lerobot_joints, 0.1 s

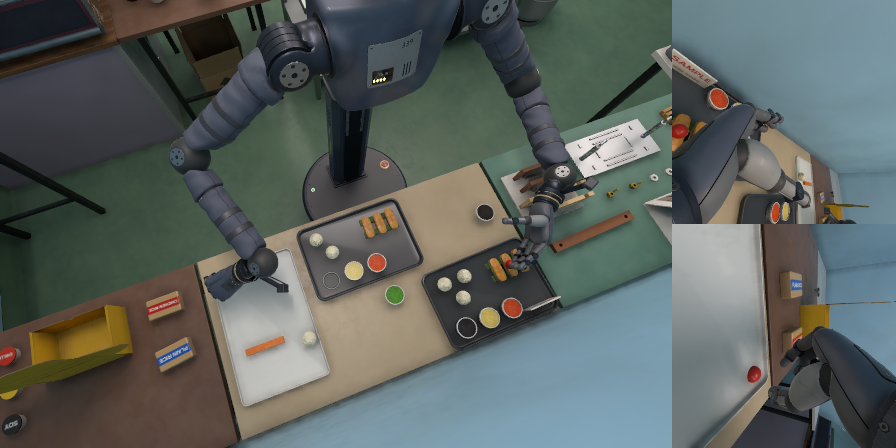R joints 6 61 -26 96 11 -101 62, 356 -581 58, -54 -35 -77, 54 -84 0, 18, tips 15 24 125, 15 70 126, 7 44 74, -10 40 66, -21 39 59. L joints 15 37 -19 92 109 -39 40, 570 152 222, 4 -99 9, -93 0 36, 96, tips 15 12 123, 21 -106 124, 4 -106 125, -13 -107 122, -28 -104 102. Torso joints 786. Base. Camera 620 -319 1041, -29 10 -95, 36 93 -1
{"right_j1.pos": 5.8, "right_j2.pos": 60.6, "right_j3.pos": -25.7, "right_j4.pos": 95.9, "right_j5.pos": 11.4, "right_j6.pos": -101.1, "right_j7.pos": 62.5, "right_grip.pos": 19, "right_thumb_x.pos": 15.3, "right_thumb_y.pos": 23.7, "right_thumb_z.pos": 124.6, "right_index_x.pos": 15.2, "right_index_y.pos": 69.9, "right_index_z.pos": 125.7, "right_middle_x.pos": 6.5, "right_middle_y.pos": 43.8, "right_middle_z.pos": 73.9, "right_ring_x.pos": -9.6, "right_ring_y.pos": 40.3, "right_ring_z.pos": 65.7, "right_little_x.pos": -21.3, "right_little_y.pos": 38.8, "right_little_z.pos": 59.1, "left_j1.pos": 15.2, "left_j2.pos": 37.1, "left_j3.pos": -18.6, "left_j4.pos": 92.4, "left_j5.pos": 109.4, "left_j6.pos": -39.3, "left_j7.pos": 39.8, "left_grip.pos": 100, "left_thumb_x.pos": 15.0, "left_thumb_y.pos": 12.0, "left_thumb_z.pos": 123.1, "left_index_x.pos": 21.1, "left_index_y.pos": -105.7, "left_index_z.pos": 124.2, "left_middle_x.pos": 4.0, "left_middle_y.pos": -106.2, "left_middle_z.pos": 125.3, "left_ring_x.pos": -12.6, "left_ring_y.pos": -106.9, "left_ring_z.pos": 121.5, "left_little_x.pos": -28.1, "left_little_y.pos": -104.4, "left_little_z.pos": 102.2, "t1.pos": 786.3, "forward.pos": 0.0, "left.pos": 0.0, "turn_left.pos": 0.0}

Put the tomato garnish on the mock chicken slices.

{"right_j1.pos": 5.9, "right_j2.pos": 60.8, "right_j3.pos": -26.5, "right_j4.pos": 95.6, "right_j5.pos": 11.6, "right_j6.pos": -100.5, "right_j7.pos": 63.1, "right_grip.pos": 19, "right_thumb_x.pos": 15.2, "right_thumb_y.pos": 23.8, "right_thumb_z.pos": 124.6, "right_index_x.pos": 15.1, "right_index_y.pos": 70.0, "right_index_z.pos": 125.7, "right_middle_x.pos": 6.5, "right_middle_y.pos": 43.8, "right_middle_z.pos": 74.0, "right_ring_x.pos": -9.6, "right_ring_y.pos": 40.3, "right_ring_z.pos": 65.7, "right_little_x.pos": -21.0, "right_little_y.pos": 38.8, "right_little_z.pos": 59.2, "left_j1.pos": 15.3, "left_j2.pos": 37.2, "left_j3.pos": -18.6, "left_j4.pos": 92.6, "left_j5.pos": 109.3, "left_j6.pos": -39.3, "left_j7.pos": 40.1, "left_grip.pos": 100, "left_thumb_x.pos": 15.0, "left_thumb_y.pos": 12.0, "left_thumb_z.pos": 123.1, "left_index_x.pos": 21.1, "left_index_y.pos": -105.6, "left_index_z.pos": 124.2, "left_middle_x.pos": 4.0, "left_middle_y.pos": -106.2, "left_middle_z.pos": 125.3, "left_ring_x.pos": -12.6, "left_ring_y.pos": -106.9, "left_ring_z.pos": 121.5, "left_little_x.pos": -28.1, "left_little_y.pos": -104.4, "left_little_z.pos": 102.2, "t1.pos": 785.0, "forward.pos": 0.0, "left.pos": 0.0, "turn_left.pos": 0.0}
